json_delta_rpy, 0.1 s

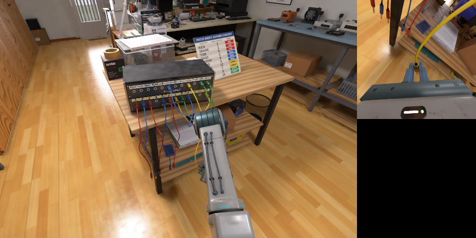R 577 -108 434, 67 23 -70, 68 -57 47, 13. Base. Head -11 39. Camera 8 134 1313, 76 -15 -63, -19 -98 0

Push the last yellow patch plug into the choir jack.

{"arm": {"position": {"x": -16.0, "y": -1.7, "z": 22.8}, "rotation": {"roll": -4.3, "pitch": 1.1, "yaw": 5.4}, "grip": 0.00}}
